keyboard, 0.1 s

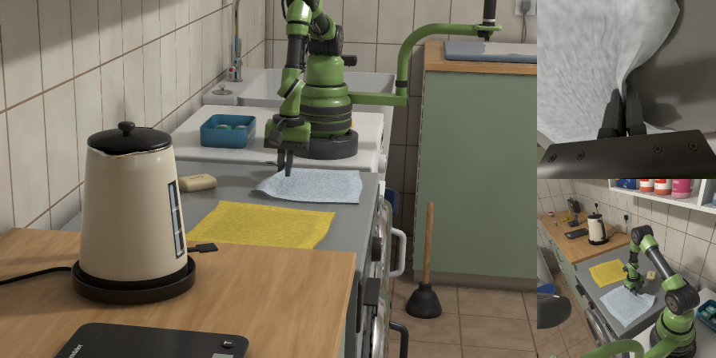R 43 541 1874, -6 100 1, -99 -6 10, 5. Camera 578, 0 29 96, 100 -1 0

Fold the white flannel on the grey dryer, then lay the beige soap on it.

> d13 r6 s1 j2 x5
